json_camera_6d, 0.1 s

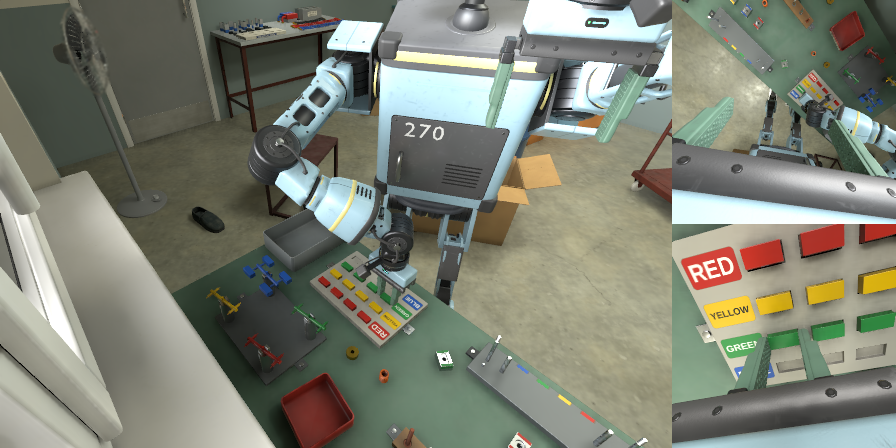R 132 181 907, -1 77 64, -68 -48 56, 33. L 245 -118 412, -1 77 64, -96 -19 22, 110. Base. Camera 1509, 1 -77 -64
{"right": {"position": [0.132, 0.181, 0.907], "rotation": [-0.735, 0.430, -0.524, -0.678, -0.475, 0.561], "gripper": 0.033}, "left": {"position": [0.245, -0.118, 0.412], "rotation": [-0.292, 0.614, -0.733, -0.956, -0.193, 0.219], "gripper": 0.110}, "base": [0.000, 0.000, 0.000]}

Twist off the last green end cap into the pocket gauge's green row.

{"right": {"position": [0.132, 0.183, 0.908], "rotation": [-0.735, 0.430, -0.525, -0.678, -0.475, 0.561], "gripper": 0.000}, "left": {"position": [0.245, -0.118, 0.412], "rotation": [-0.292, 0.614, -0.733, -0.956, -0.193, 0.219], "gripper": 0.110}, "base": [0.000, 0.000, 0.000]}
